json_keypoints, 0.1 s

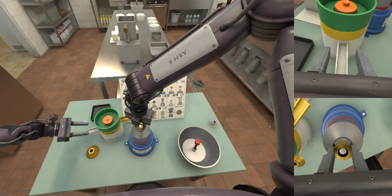R 401 4 217, 0 0 -100, -43 -90 0, 31. L 455 300 129, 22 -84 -50, -97 -25 0, 48. Base. Camera 133 -3 718, 66 -6 -75, -9 -100 0
{"right": {"points": [401.4, 4.0, 336.7, 411.9, 27.0, 216.6, 390.0, -18.8, 216.7]}, "left": {"points": [428.4, 400.7, 188.7, 421.7, 291.3, 129.3, 487.4, 308.4, 129.2]}, "base": [0.0, 0.0, 0.000]}

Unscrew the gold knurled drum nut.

{"right": {"points": [401.2, 2.5, 336.1, 410.4, 31.2, 216.0, 391.0, -26.3, 216.1]}, "left": {"points": [428.5, 400.5, 189.0, 421.9, 291.1, 129.4, 487.5, 308.3, 129.3]}, "base": [-0.2, 0.1, 0.000]}
